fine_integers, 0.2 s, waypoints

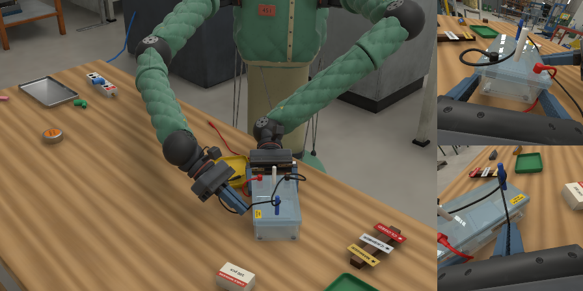R 1145 -43 848, 37 76 -54, 92 -39 7, 3. L 1038 26 832, 95 12 -28, 12 -99 -1, 104. Camera 2159 54 1640, -85 -12 -52, -13 99 -2
114469,-4283,84764,-19782,-13598,-11420,334,103785,2586,83159,-24441,-1362,-18413,10379

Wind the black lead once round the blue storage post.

114277,-4479,83921,-19221,-13475,-11755,5,103822,2564,83170,-24442,-1516,-18456,9000
